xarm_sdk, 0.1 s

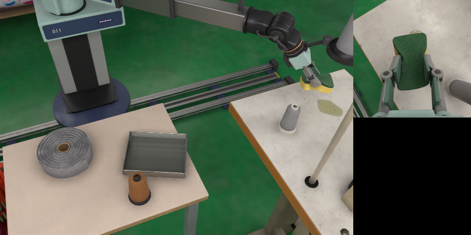R 823 687 184, 36 55 -75, 84 -54 0, 37. Camera 1440 -46 941, -61 24 -75, 36 93 0
arm.set_servo_cartesian([822.9, 686.9, 184.3, 179.8, -41.3, 57.1])
arm.set_gripper_position(329)

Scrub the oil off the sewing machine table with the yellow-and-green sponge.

arm.set_servo_cartesian([820.9, 723.1, 138.3, 179.9, -41.4, 57.0])
arm.set_gripper_position(312)
